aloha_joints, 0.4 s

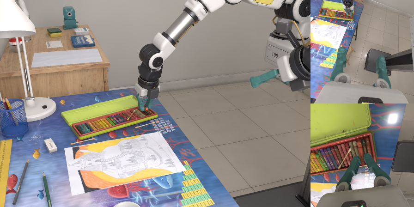R joints -3 68 -2 66 -16 43 -91, 586 -203 760, 7 -23 -97, -96 -26 0, 8. L joints 25 21 -2 116 -130 -75 -142, 407 198 990, 9 -78 -62, -100 -8 -4, 72. Torso joints 627. Camera 851 746 1250, -27 -86 -44, -95 30 0
[0.438, 0.371, -0.043, 2.019, -2.266, -1.316, -2.485, 1.00, -0.060, 1.195, -0.040, 1.152, -0.282, 0.756, -1.589, 0.11, 0.627]

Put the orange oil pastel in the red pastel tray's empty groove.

[0.438, 0.372, -0.043, 2.018, -2.266, -1.316, -2.485, 1.00, -0.058, 1.203, -0.039, 1.145, -0.282, 0.755, -1.592, 0.08, 0.627]
